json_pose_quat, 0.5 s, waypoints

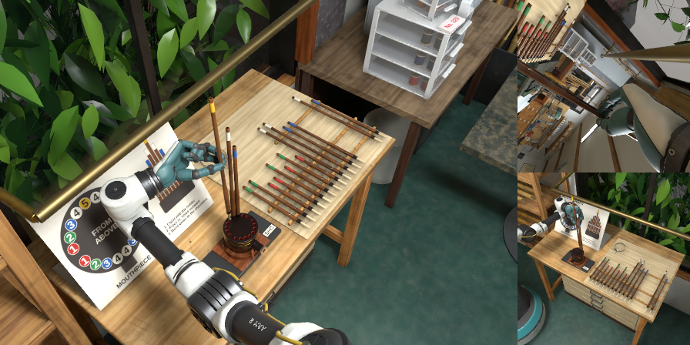R 475 -477 330, -81 -58 7, 58 -81 5, 4, tips 15 38 124, 23 56 126, 6 57 125, -10 42 56, -22 41 51. Base. Camera -34 32 1136, 40 -51 -76, -79 -62 0
{"arm": {"position": [0.475, -0.477, 0.330], "rotation": [0.240, 0.654, 0.190, -0.691], "gripper": 0.004, "thumb": [0.015, 0.038, 0.124], "index": [0.023, 0.056, 0.126], "middle": [0.006, 0.057, 0.125], "ring": [-0.010, 0.042, 0.056], "little": [-0.022, 0.041, 0.051]}, "base": [0.000, 0.000, 0.000]}

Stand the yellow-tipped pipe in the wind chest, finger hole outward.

{"arm": {"position": [0.474, -0.477, 0.325], "rotation": [0.240, 0.654, 0.190, -0.692], "gripper": 0.000, "thumb": [0.016, 0.053, 0.119], "index": [0.022, 0.048, 0.123], "middle": [0.006, 0.051, 0.123], "ring": [-0.011, 0.043, 0.056], "little": [-0.021, 0.041, 0.052]}}
